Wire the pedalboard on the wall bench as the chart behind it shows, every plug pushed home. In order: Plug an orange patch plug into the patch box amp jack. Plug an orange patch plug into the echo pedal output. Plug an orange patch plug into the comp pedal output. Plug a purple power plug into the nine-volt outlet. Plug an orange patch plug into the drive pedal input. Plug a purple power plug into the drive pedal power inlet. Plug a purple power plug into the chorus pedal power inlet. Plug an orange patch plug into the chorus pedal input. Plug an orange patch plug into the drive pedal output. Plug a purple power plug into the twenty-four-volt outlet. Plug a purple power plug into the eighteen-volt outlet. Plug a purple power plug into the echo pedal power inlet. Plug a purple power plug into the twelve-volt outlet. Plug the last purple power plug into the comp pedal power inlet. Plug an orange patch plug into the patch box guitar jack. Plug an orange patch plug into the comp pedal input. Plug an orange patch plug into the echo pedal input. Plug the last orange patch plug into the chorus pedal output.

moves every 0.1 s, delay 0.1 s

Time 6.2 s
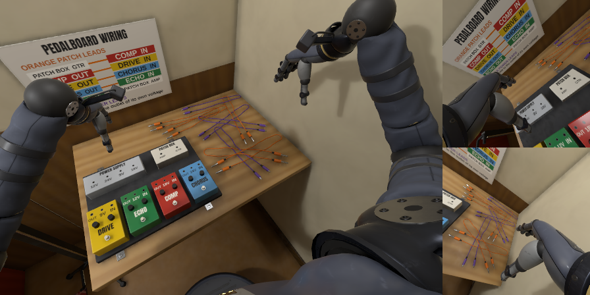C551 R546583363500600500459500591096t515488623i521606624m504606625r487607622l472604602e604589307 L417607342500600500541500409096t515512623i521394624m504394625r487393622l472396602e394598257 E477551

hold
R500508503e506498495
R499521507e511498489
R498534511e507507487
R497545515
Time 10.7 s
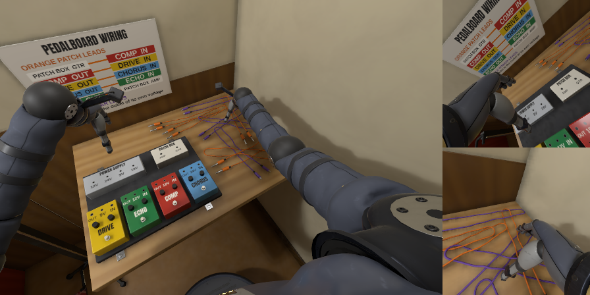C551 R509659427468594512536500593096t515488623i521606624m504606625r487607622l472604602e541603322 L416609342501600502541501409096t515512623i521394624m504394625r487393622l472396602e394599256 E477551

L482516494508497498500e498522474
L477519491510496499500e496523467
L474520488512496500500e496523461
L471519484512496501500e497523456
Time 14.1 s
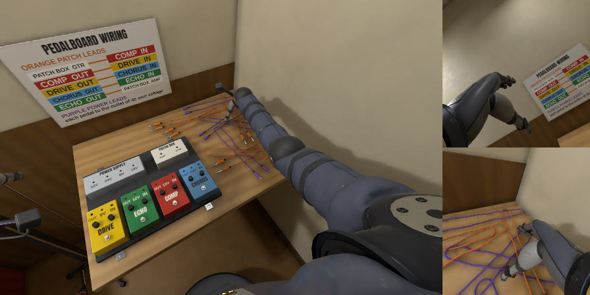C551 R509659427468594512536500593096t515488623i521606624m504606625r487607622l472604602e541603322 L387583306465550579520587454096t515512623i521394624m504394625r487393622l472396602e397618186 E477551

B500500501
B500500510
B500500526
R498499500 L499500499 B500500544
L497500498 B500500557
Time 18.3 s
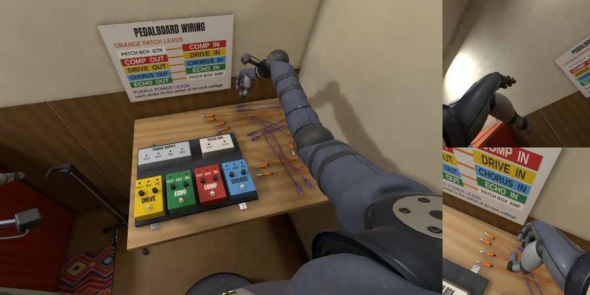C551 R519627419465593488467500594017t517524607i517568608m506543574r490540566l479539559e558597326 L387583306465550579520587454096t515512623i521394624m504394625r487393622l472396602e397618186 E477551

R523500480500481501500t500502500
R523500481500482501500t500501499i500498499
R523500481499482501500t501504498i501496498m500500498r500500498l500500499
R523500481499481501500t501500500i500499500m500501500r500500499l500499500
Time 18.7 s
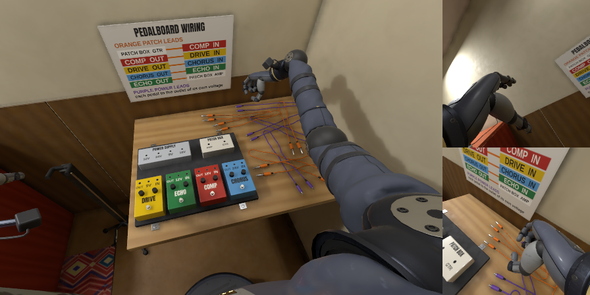C551 R528627411469593480445499583015t516525606i517566607m506543574r490540566l479539559e564597325 L387583306465550579520587454096t515512623i521394624m504394625r487393622l472396602e397618186 E477551

R522500481499481501500t501502501i500502501r500500501
R522500481499482500500t500501501m500500501r500500501l500500501
R523500481499482500500t500501500
R523500480499482500500
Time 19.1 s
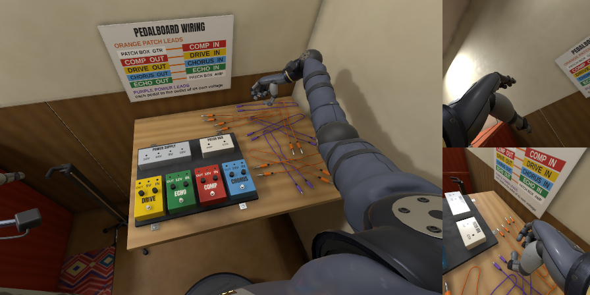C551 R538627402475592471424500565014t517527607i518567608m506544574r490540566l479539560e569594325 L387583306465550579520587454096t515512623i521394624m504394625r487393622l472396602e397618186 E477551

R522500480499482501500
R522500481499481501500
R522499481499481500500
R522499480499482500500
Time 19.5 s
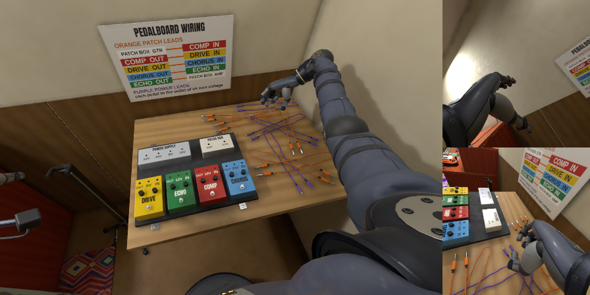C551 R550627392485592463407500538014t517527606i518567608m506543574r490540566l479539560e573588327 L387583306465550579520587454096t515512623i521394624m504394625r487393622l472396602e397618186 E477551

R522500480499482500500
R522500480499482500500
R522500480499481500500
R522500481499482500500e509490500
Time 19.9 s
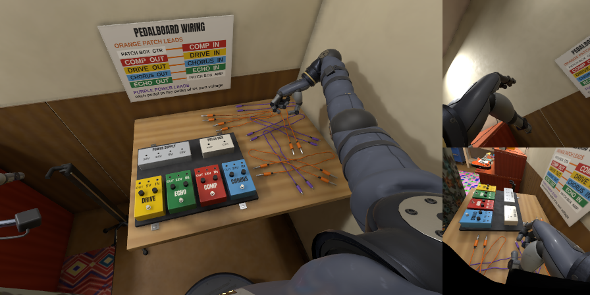C551 R559627385494591460401500514014t517527606i518567608m506543574r490540566l479539560e575586327 L387583306465550579520587454096t515512623i521394624m504394625r487393622l472396602e397618186 E477551

R520499482499483500500e516488498
R520499482499484499500e519486497
R521500481499484499500e520486496
R521500481499483500500e519484496
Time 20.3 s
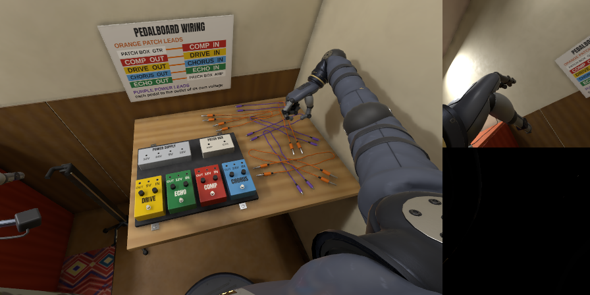C551 R568627377505591459401500488014t517527606i518567608m506543574r490540566l479539560e581581327 L387583306465550579520587454096t515512623i521394624m504394625r487393622l472396602e397618186 E477551

R521501480499482500500e519483495
R522500480499482500500e518483494
R523500479499482500500e518485494
R523501479499482500500e517487494
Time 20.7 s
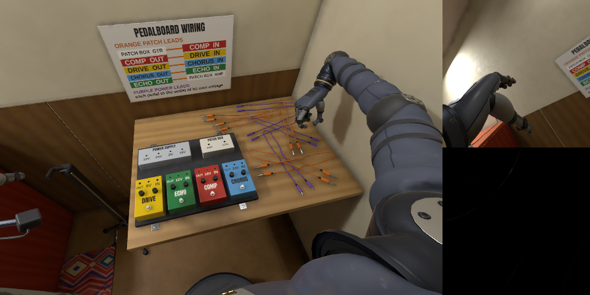C551 R580627367518591461409500458014t517527606i518567608m506543574r490540566l479539560e592572323 L387583306465550579520587454096t515512623i521394624m504394625r487393622l472396602e397618186 E477551

R522501479498482499500e515487493
R522501480499482499500e516488491
R521507481499482499500e514493490
R518515483499482500500
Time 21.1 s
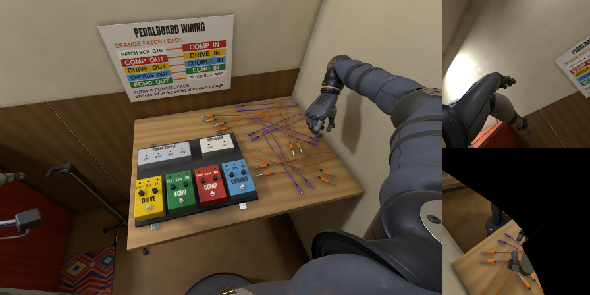C551 R590628359529590467424500435014t517527606i518567608m506543574r490540566l479539560e599567320 L387583306465550579520587454096t515512623i521394624m504394625r487393622l472396602e397618186 E477551

R514526486499483500500
R510535490499485499500
R505535495499489499500
R501528498500493500500
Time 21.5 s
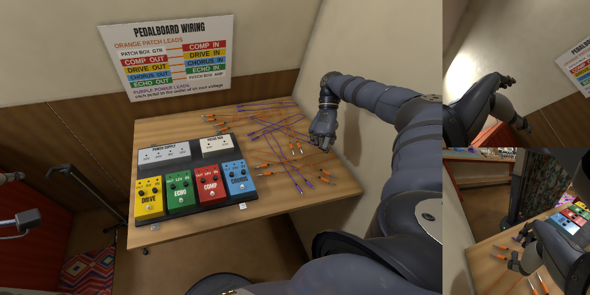C551 R595642354536589472440499420014t517527606i518567608m506543574r490540566l479539560e599572319 L387583306465550579520587454096t515512623i521394624m504394625r487393622l472396602e397618186 E477551

R500516500501496500500
R500505500
hold
hold
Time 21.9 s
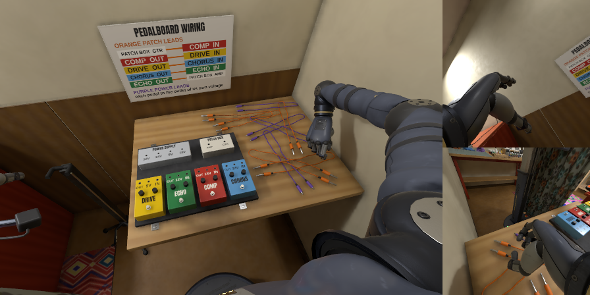C551 R595646354537589474443500418014t517527606i518567608m506543574r490540566l479539560e597574320 L387583306465550579520587454096t515512623i521394624m504394625r487393622l472396602e397618186 E477551

R500500500
R500504500e499503501 L500505500e500505500
R500512500e499511501 L500513500e500513500
R500520500e499519501 L500520500e501520500
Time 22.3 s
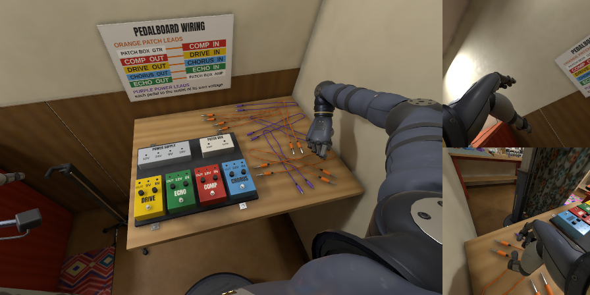C551 R595646355537589475443500418014t517527606i518567608m506543574r490540566l479539560e597573320 L387583306465550579520587454096t515512623i521394624m504394625r487393622l472396602e397618186 E477551

R500523500e498522501 L500523500e502522499
R500522500e498522501 L500522500e502521499
R500518500e500519500 L500518500e499519501
R500510500e501513500 L500510500e496513502
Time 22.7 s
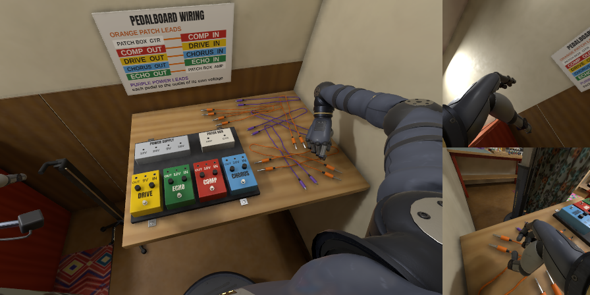C551 R595647354537589474443500418014t517527606i518567608m506543574r490540566l479539560e597573320 L387584306465550579520587454096t515512623i521394624m504394625r487393622l472396602e398618186 E477551

hold
hold
R500500499
hold
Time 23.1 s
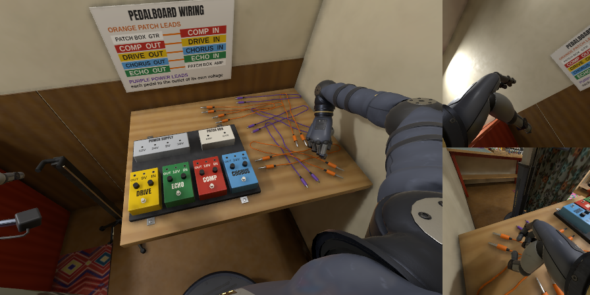C551 R595646355537589474443500418014t517527606i518567608m506543574r490540566l479539560e597573320 L387583306465550579520587454096t515512623i521394624m504394625r487393622l472396602e397618186 E477551

hold
R506509495499505500500
R515521488499512500500
R517527487500512500500
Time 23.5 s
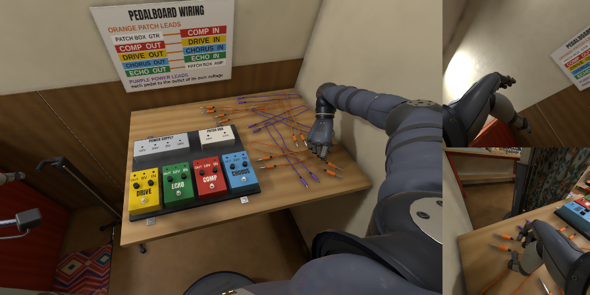C551 R597649353536589472439499421014t517527606i518567608m506543574r490540566l479539560e598574319 L387583306465550579520587454096t515512623i521394624m504394625r487393622l472396602e397618186 E477551

R513524491
R507518495500501500500
R503512497
R502509498
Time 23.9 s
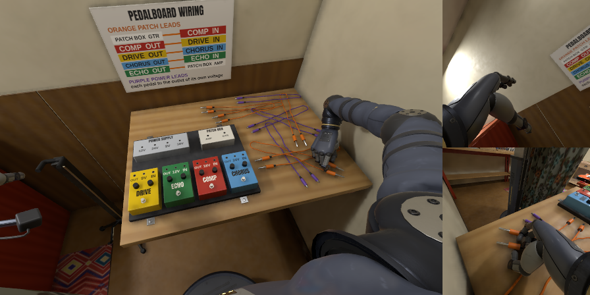C551 R601657349533589469432499426013t517527606i518567607m506543574r490540566l479539560e598579318 L387583306465550579520587454096t515512623i521394624m504394625r487393622l472396602e397618186 E477551

R503508498 L501500500
R502506499
R502506499
Rt499499502i499500501
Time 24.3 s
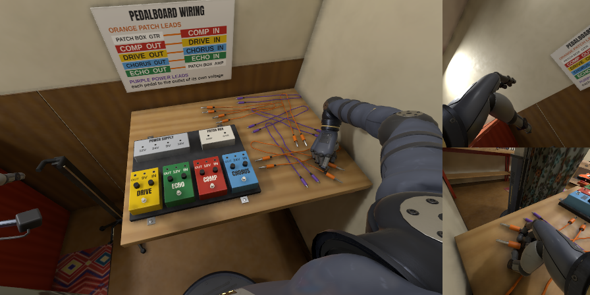C551 R602658350533589469433500426013t518527605i518567607m506543574r490540566l479539560e597580319 L387583306465550579520587455096t515512623i521394624m504394625r487393622l472396602e397618187 E477551

hold
hold
hold
Rt499499502
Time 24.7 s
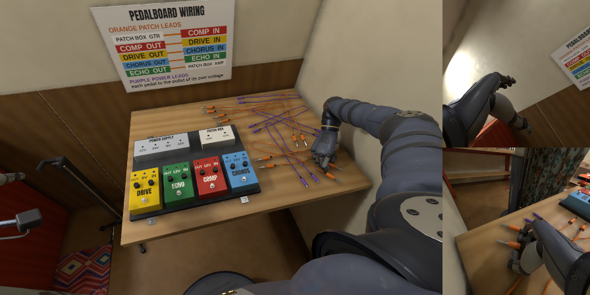C551 R602658350533589469433500426013t518527605i517567607m506543574r490540566l479539560e597580318 L387583306465550579520587455096t515512623i521394624m504394625r487393622l472396602e397618187 E477551

Rt499501502i500498501
R502505499t500504501i501496501
hold
R502505499i501495500
Ri500495500
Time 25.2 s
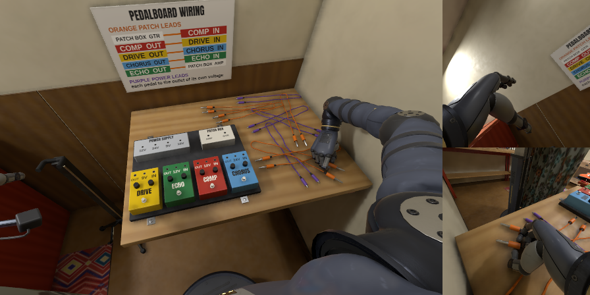C551 R602658349534589469433500426010t518529606i518564608m506543574r490540566l479539560e598579318 L387583306465550579520587455096t515512623i521394624m504394625r487393622l472396602e397618186 E477551

Rt499502501
Rt499497501i500496501
Ri500496501
Ri500496501
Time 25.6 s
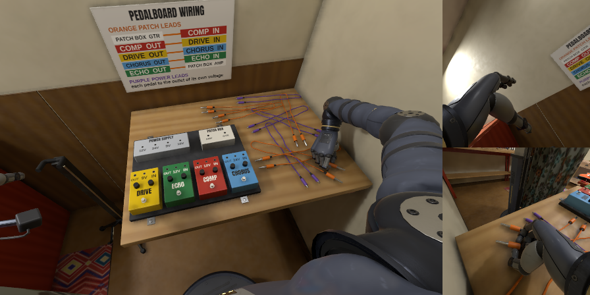C551 R602658349533589469433500426006t518531606i518560607m506543574r490540566l479539560e598580318 L387583306465550579520587455096t515512623i521394624m504394625r487393622l472396602e397618186 E477551

R502504500i500496501
Ri500496501
R503503501t499502500i500498499
R503502501t500509497i501492495m500500498r500501498l500500498
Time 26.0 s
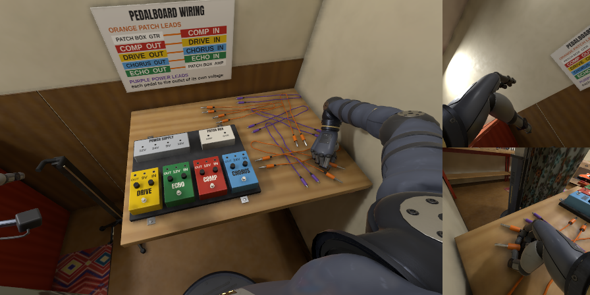C551 R602658349533589469433499426006t518529606i519556608m506543574r490540566l479539560e598580318 L387583306465550579520587455096t515512623i521394624m504394625r487393622l472396602e397618187 E477551

R502498501t501517493i503486491m500500497r500500497l501500497
R500492501t502520490i504482488m500500497r500500497
R497487502t502517491i504483490m500500497r500500497l501501497
R495485502t501513493i503487493m500500497r500500497
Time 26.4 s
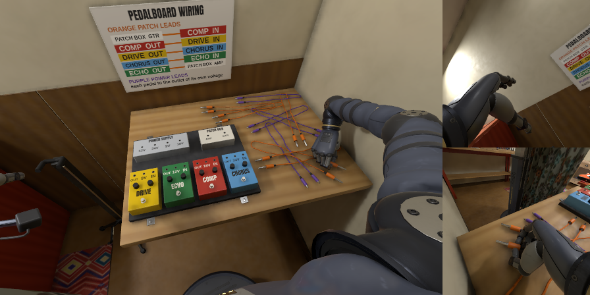C551 R602657349534589469433500426002t518533606i519555607m507543571r490540563l479539557e598578317 L387583306465550579520587454096t515512623i521394624m504394625r487393622l472396602e397618186 E477551

R496489502t500508496i502491496m500500497r500500497l500500498
R499495501m500500497r500500497l500500498
Rt500508495i502490495m500500497l500500498
Ri501490494m500500497r500501497l500501498
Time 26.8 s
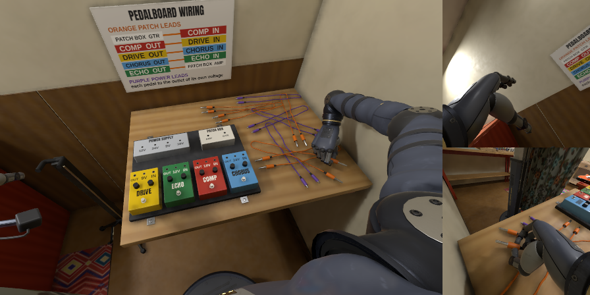C551 R601652350534589469433500426002t518533607i520556608m507543568r490540560l479540555e600576317 L387583306465550579520587454096t515512623i521394624m504394625r487393622l472396602e397618186 E477551

hold
Rm500501497l500501498
R500500502500497500500r500501499
R501499504500493500500
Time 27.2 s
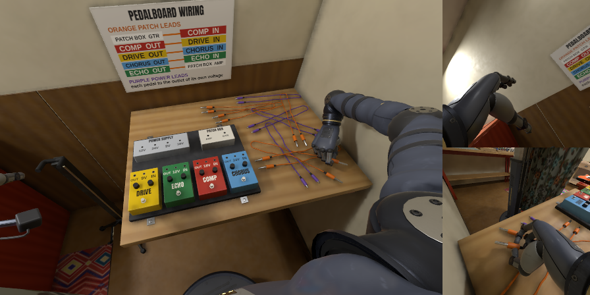C551 R601652350534589469433500426002t518533607i521556608m507544565r490541557l478541552e600576317 L387583306465550579520587454096t515512623i521394624m504394625r487393622l472396602e397618186 E477551

R502498506500489500500
R503497508501485500500t501508495m500501499r499501499l500501499
R503497509501484500500
R503498509500483499500e493496506
